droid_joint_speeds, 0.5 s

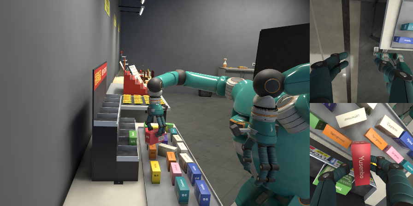R joints 105 62 -75 101 100 -84 -68, 499 -144 891, -6 8 -99, -64 76 11, 31, tips 0 -25 145, 12 24 146, -12 23 147. L joints 72 136 -51 128 -59 76 -72, 302 437 992, 0 0 -100, 1 -100 0, 62, tips 0 40 145, 12 -39 146, -12 -39 146. Torso joints 410. Base. Camera 638 997 1293, -11 -97 -21, -99 10 6

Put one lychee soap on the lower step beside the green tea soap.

[-0.09, 0.42, -0.04, 0.18, -0.07, 0.21, 1.41, 0.87, 0.000, 0.000, 0.000, 0.000, 0.000, 0.000, 0.000, 0.000, 0.000, 0.00, 0.00, 0.00, 0.00, 0.00, 0.00, 0.00, 0.51, 0.000, 0.000, 0.000, 0.000, 0.000, 0.000, 0.000, 0.000, 0.000, 0.000, 0.000, 0.000, 0.000]
